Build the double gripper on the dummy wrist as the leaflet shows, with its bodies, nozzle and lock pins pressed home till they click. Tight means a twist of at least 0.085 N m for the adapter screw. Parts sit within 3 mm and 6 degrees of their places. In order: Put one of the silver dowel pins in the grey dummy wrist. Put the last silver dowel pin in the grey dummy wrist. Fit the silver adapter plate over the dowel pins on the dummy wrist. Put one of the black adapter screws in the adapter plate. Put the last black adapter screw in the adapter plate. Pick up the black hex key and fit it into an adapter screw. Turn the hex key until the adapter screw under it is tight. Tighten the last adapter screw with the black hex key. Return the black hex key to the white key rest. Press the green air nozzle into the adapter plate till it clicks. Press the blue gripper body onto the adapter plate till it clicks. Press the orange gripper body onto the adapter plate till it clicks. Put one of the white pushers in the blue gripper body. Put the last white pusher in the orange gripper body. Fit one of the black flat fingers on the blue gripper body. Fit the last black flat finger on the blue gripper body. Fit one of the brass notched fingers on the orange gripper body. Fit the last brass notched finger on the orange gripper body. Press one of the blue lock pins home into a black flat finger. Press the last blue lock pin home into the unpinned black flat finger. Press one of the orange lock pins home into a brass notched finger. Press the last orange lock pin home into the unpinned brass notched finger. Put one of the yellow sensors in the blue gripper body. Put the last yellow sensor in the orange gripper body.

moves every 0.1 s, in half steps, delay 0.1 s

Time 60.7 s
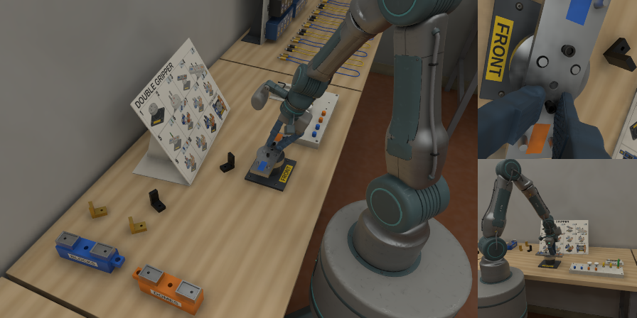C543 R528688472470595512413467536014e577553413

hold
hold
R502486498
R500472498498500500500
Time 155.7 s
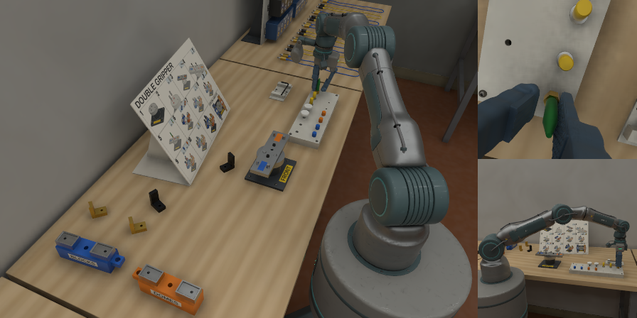C543 R578699570500600499408500539020e586610479

hold
hold
R500496496500498498480
hold
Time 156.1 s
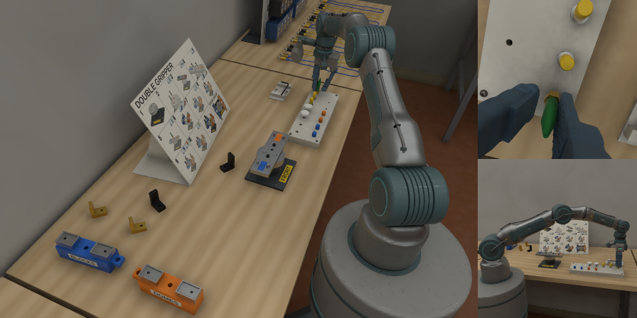C543 R578698570500600499408500538020e586610479

R500496498500500500500
hold
hold
hold
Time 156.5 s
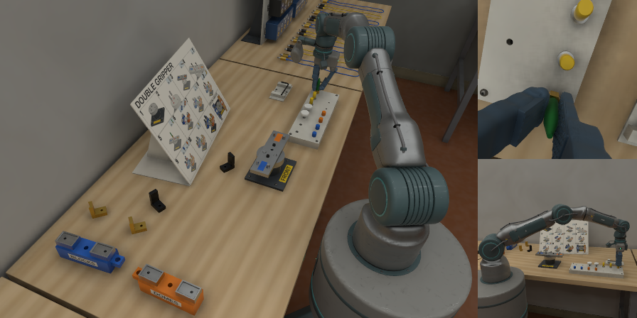C543 R578698571500600499408500538010e586610479

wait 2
R500480496
R501462494
R497440488
R490426479
R480418460
